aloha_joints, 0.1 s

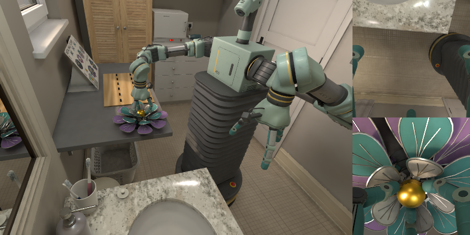R joints 80 23 -81 88 -138 116 112, 536 -95 73, 0 0 -100, -6 100 0, 42, tips 0 -28 145, 25 13 146, -27 14 146. L joints 114 78 -87 104 -141 152 -101, 373 477 275, 0 0 -100, 40 -91 0, 142, tips 0 82 147, 71 -41 147, -71 -41 147. Torso joints 347. Base. Camera 818 707 645, -44 -69 -58, -87 48 9
[1.990, 1.369, -1.519, 1.816, -2.469, 2.646, -1.765, 1.00, 0.000, 0.082, 0.147, 0.071, -0.041, 0.147, -0.071, -0.041, 0.147, 1.396, 0.401, -1.416, 1.534, -2.412, 2.027, 1.949, 0.29, 0.000, -0.028, 0.145, 0.025, 0.013, 0.146, -0.027, 0.014, 0.146, 0.347, 0.000, 0.000, 0.000]

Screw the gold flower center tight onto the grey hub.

[1.990, 1.371, -1.519, 1.817, -2.469, 2.646, -1.765, 1.00, 0.000, 0.082, 0.147, 0.071, -0.041, 0.147, -0.071, -0.041, 0.147, 1.438, 0.401, -1.475, 1.530, -2.342, 1.970, 1.631, 0.29, 0.000, -0.027, 0.145, 0.024, 0.013, 0.146, -0.027, 0.015, 0.146, 0.347, 0.000, 0.000, 0.000]
